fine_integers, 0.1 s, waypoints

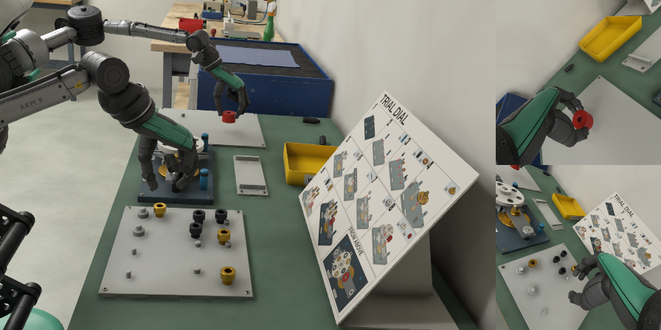R 535 -297 135, -1 1 -100, 90 43 0, 29, tips 15 25 125, 24 69 126, 6 69 126, -10 40 66, -21 39 60. L 679 336 57, 1 0 -100, -98 18 -1, 32, tips 15 -23 124, 23 -70 126, 5 -70 125, -10 -41 57, -21 -40 52. Base. Camera 576 -1062 505, 11 91 -40, 99 -8 9
53488,-29724,13452,-16643,-26475,-89,2890,1474,2480,12457,2373,6855,12563,615,6885,12558,-971,3987,6563,-2122,3945,5971,67923,33614,5737,-20045,24118,-55,3241,1502,-2254,12432,2344,-6969,12552,548,-7020,12522,-968,-4096,5732,-2137,-4024,5221,0,0,0

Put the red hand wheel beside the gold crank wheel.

53475,-29715,13438,-16686,-26454,-101,2867,1479,2449,12463,2379,6873,12567,617,6862,12515,-976,3986,6565,-2059,3872,5962,64732,25565,9854,-22011,22324,69,1708,1802,-4654,11732,2244,-5769,12252,548,-5920,12122,-972,-4145,5643,-2162,-4187,5064,-6,-12,-8
